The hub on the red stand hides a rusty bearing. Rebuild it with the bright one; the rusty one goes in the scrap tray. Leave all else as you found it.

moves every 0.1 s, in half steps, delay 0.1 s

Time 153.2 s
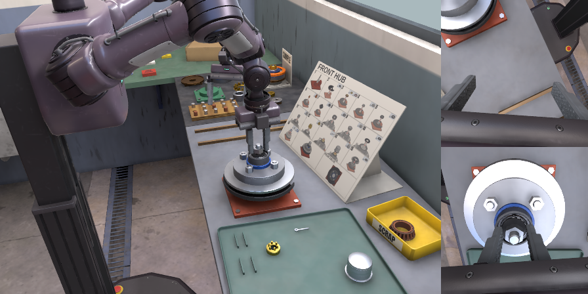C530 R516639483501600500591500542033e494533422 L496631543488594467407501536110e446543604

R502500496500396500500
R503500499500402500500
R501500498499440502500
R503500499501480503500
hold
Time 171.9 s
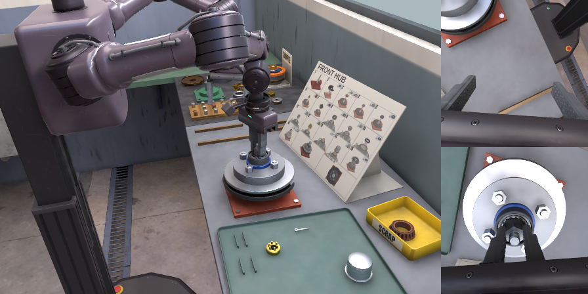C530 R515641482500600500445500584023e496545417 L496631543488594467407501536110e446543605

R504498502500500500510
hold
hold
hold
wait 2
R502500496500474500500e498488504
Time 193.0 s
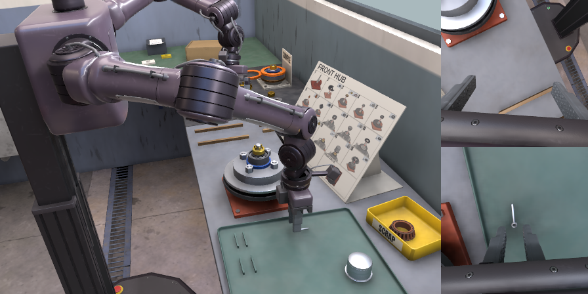C530 R534672439500600500512500401024e490561397 L496631543488594467407501535110e446543605

R503512499
hold
R501502498502500501500
hold
hold
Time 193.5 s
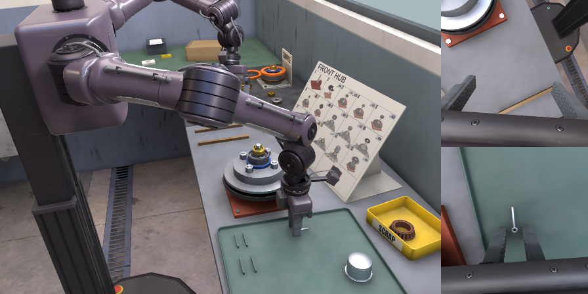C530 R534675439500600500512500401024e491563398 L496631543488594467407501536110e446543605

hold
R501500498500500500484
hold
hold
R504500497
hold
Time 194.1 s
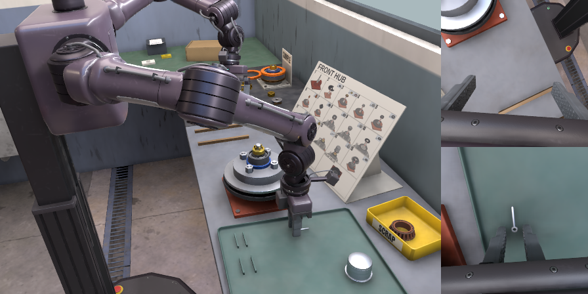C530 R534675439500600500512500401015e491563398 L496631543488594467407501536110e446543605

hold
hold
hold
R503480499500500500497
R503458499
R503434499
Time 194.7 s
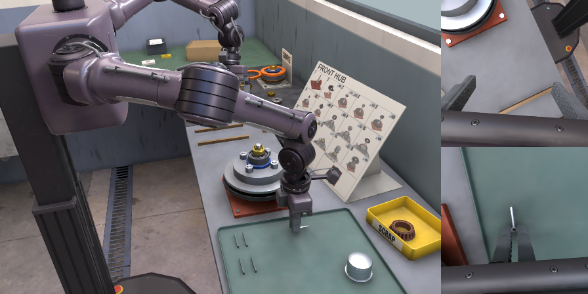C530 R534670439500600500512500401008e490560396 L496631543488594467407501536110e446543605

R501416498e485454481
R503402499500498500500
R503396499
R495398506501498503500
R487404518
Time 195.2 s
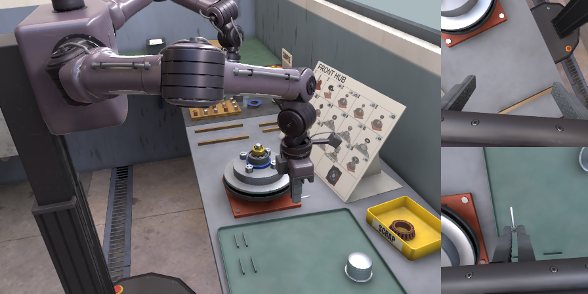C530 R533644440501600501514501401008e485549391 L496631543488594467407501535110e446543605

R469424538499498502500
R455446558e498462513
R444472570e504460522
R439490577500498500500e511476528
R435500579e518492531
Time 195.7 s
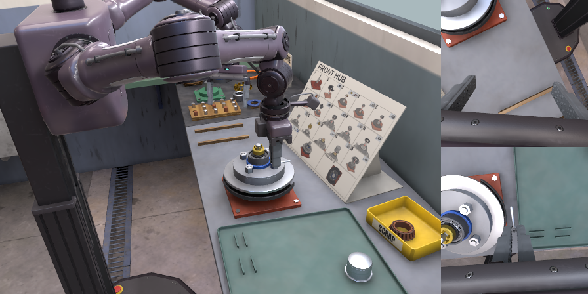C530 R519631456501600500515500401008e485540395 L496631543488594467407501536110e446543605

R435502579e522494540
R439502577501498503500e524492546
R443502572e524494550
R454508560e521498547
R469514543
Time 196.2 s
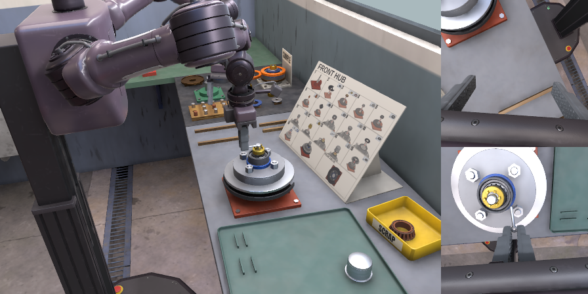C530 R503632477500600500516500401008e492539408 L496631543488594467407501536110e446543605

R490520524
R505526507
R509518500
hold
hold
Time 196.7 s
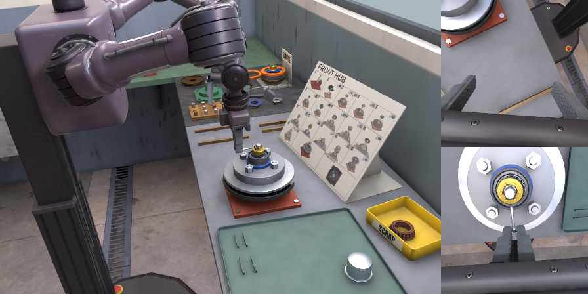C530 R502637480500600500516500401008e494541412 L496631543488594467407501536110e446543604

hold
hold
R507500499500502500500
R511500501500506500500
R513498500
R515498501
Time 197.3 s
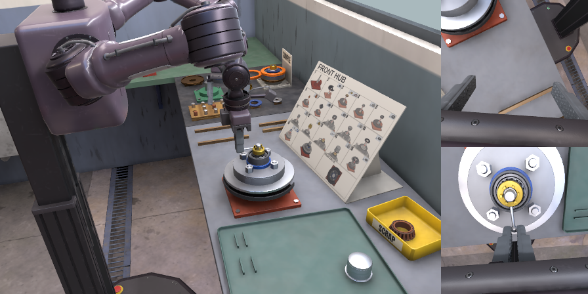C530 R503637480500600500514500401008e494542412 L496631543488594467407501536110e446543604

R515498501
R513500500
R510500498
hold
hold
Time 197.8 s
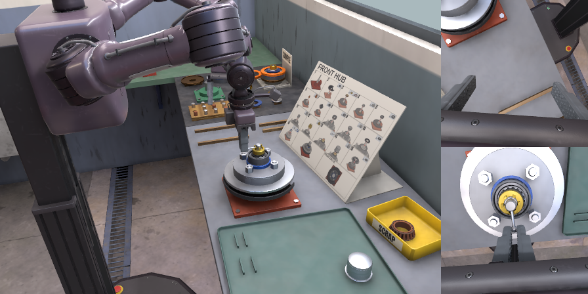C530 R505637481500600500514500401008e494542413 L496631543488594467407501536110e446543604

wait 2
R513498502
R523498503
R526500502500500500500
R524500501
R515500501
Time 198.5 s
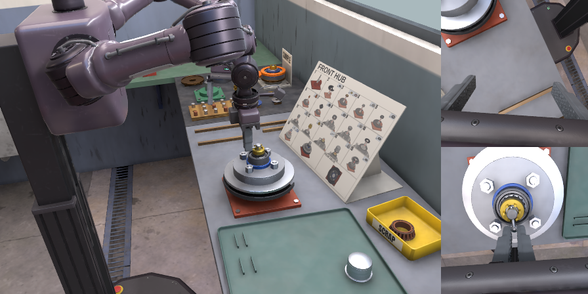C530 R509637481500600500513500401008e495542414 L496631543488594467407501536110e446543604

hold
hold
hold
R504498497500500500511
hold
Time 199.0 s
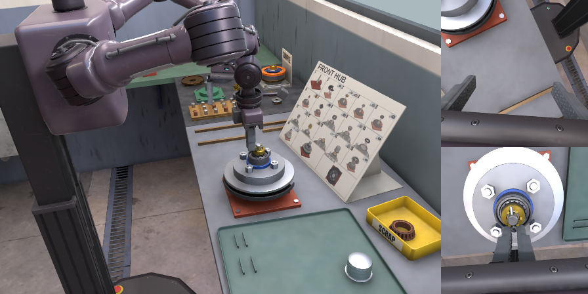C530 R510637482500600500514500401008e495542414 L496631543488594467407501536110e446543604

hold
hold
R503496499
R503482499
R504466497500500500540e492476498
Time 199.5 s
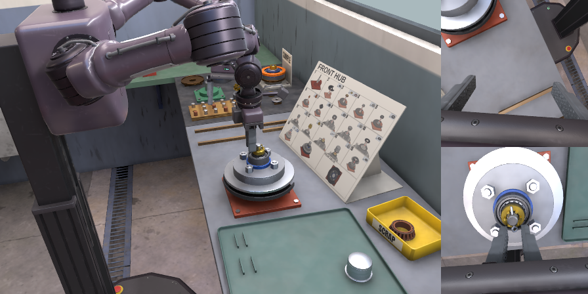C530 R510637482500600500514500401019e495542414 L496631543488594467407501536110e446543604

R511460488500500500540e486464493
R518468473500500500540e482462487
R533486452500500500527e482478473
R547504434e484498461
R556514421e483508453
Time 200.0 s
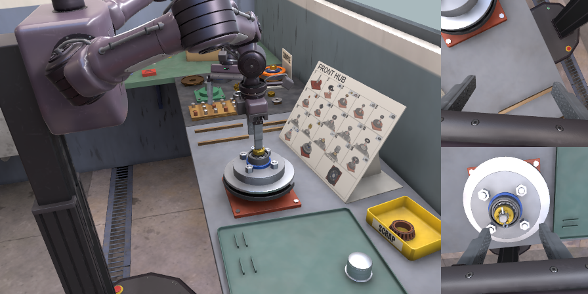C530 R516629474501600500514500401074e490535408 L496631543488594467407501535110e446543604

R561516414502498501500
R560514412
R560514412
R560514412
R559516413498498499500
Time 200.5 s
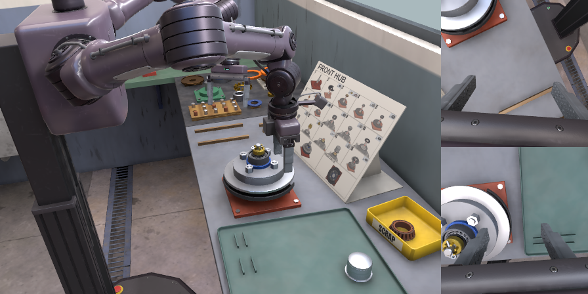C530 R530633453500600501514501401074e487539398 L496631543488594467407501536110e446543605

R560516412
R562514413
R562514413
R560516412500498500500
R561516414e507528499
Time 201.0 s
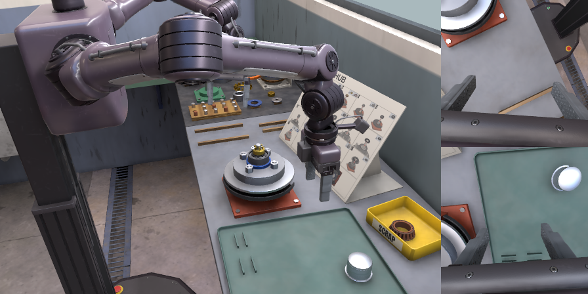C530 R547638426500600501516501401074e487543396 L496631543488594467407501535110e446543605

R561518414e512532506
R557530419e517536515
R549544429e519540521
R536562451e517552520
R523572471498498499500e512556515
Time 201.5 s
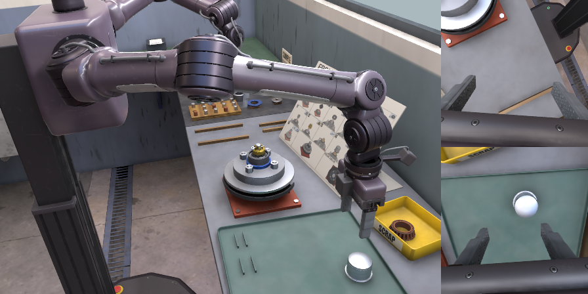C530 R561647405500600501516501401074e493556402 L496632543488594467407501536110e446544605

R514562485
R508542493
R504522497
R504506497500502500500
R505500498
